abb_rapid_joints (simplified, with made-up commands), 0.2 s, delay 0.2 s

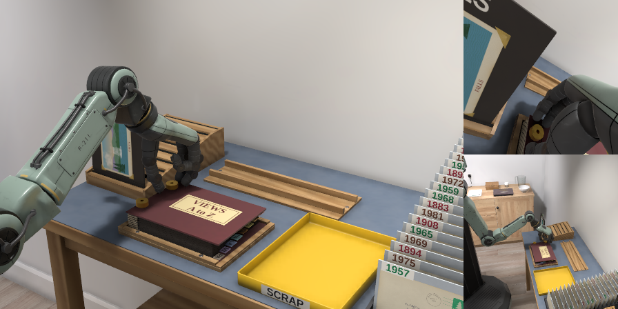R joints -48 12 109 -11 -86 15, 466 404 67, 0 0 -100, 86 51 0, 36, tips 20 28 148, 31 84 150, 8 84 150, -14 49 80. Torso joints 625. Base. Camera 394 -822 666, 14 90 -41, 99 -17 -2
MoveAbsJ [-48.3,12.3,109.1,-10.7,-85.7,15.3], v10, fine, tool0;
g_MoveTo 36.2;
Set_thumb [19.7,28.5,148.5];
Set_index [31.0,83.8,150.0];
Set_middle [8.1,83.8,149.7];
Set_ring [-13.5,48.5,80.0];
Set_torso [625.2];
Set_base [0.0,0.0,0.0];

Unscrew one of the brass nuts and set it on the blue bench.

MoveAbsJ [-48.3,12.3,109.1,-10.7,-85.6,15.3], v10, fine, tool0;
g_MoveTo 27.1;
Set_thumb [19.7,34.5,148.5];
Set_index [31.0,77.8,149.9];
Set_middle [8.1,78.7,149.5];
Set_ring [-14.0,48.5,79.7];
